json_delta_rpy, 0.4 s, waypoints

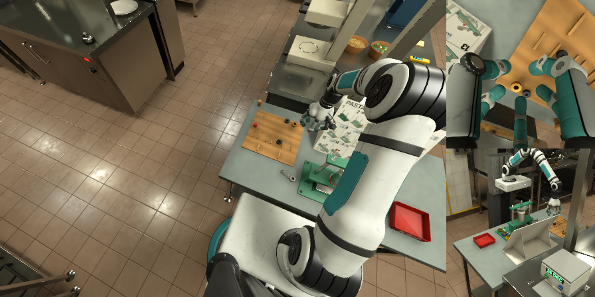R 648 30 176, -2 -1 -100, 37 93 -1, 47, tips 0 -33 147, 29 -9 147, 18 25 146, -18 25 146, -29 -9 146. Base. Camera 2 214 890, 43 19 -88, 41 -91 0

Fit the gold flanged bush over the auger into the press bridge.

{"arm": {"position": {"x": 98.0, "y": 49.0, "z": -106.5}, "rotation": {"roll": 0.2, "pitch": -0.5, "yaw": 0.5}, "grip": 0.29, "thumb": {"thumb_x": 0.0, "thumb_y": 1.8, "thumb_z": 0.5}, "index": {"index_x": 0.7, "index_y": 0.4, "index_z": 0.4}, "middle": {"middle_x": 0.3, "middle_y": -0.2, "middle_z": 0.4}, "ring": {"ring_x": 0.2, "ring_y": -0.1, "ring_z": 0.4}, "little": {"little_x": -1.0, "little_y": -0.3, "little_z": 0.4}}, "base": {"forward": 0.0, "left": -0.1, "turn_left": 0.0}}
